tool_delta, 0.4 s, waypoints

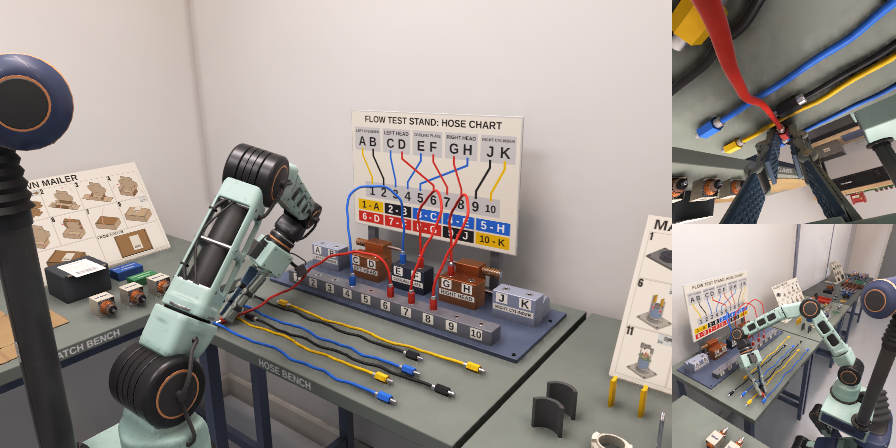R -262 545 1171, -61 73 -30, 44 0 -90, 15. Base. Camera 572, -1 29 96, 100 4 0

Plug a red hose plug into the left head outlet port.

R488499476500508500485 B500500500
